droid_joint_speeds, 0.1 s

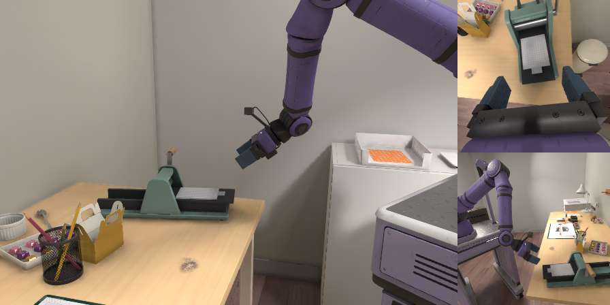R joints -46 56 -37 117 -44 -60 -142, 832 183 176, 53 60 -60, 75 -67 0, 94. Camera -1 901 472, 76 -60 -25, -62 -78 1

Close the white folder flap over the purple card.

[-0.02, -0.03, 0.00, 0.03, 0.00, 0.01, 0.00, 0.00]
